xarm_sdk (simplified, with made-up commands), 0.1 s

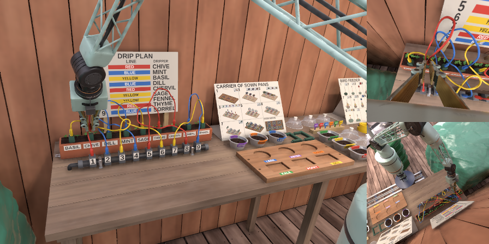R 572 -896 151, 1 -59 -81, -100 -1 -1, 11. Base. Camera 593 164 602, -35 -85 -38, -93 36 6
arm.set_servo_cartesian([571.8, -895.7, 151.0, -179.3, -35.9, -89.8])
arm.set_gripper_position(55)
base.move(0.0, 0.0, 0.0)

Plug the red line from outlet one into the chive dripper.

arm.set_servo_cartesian([572.2, -896.5, 150.9, -179.4, -36.0, -89.8])
arm.set_gripper_position(0)
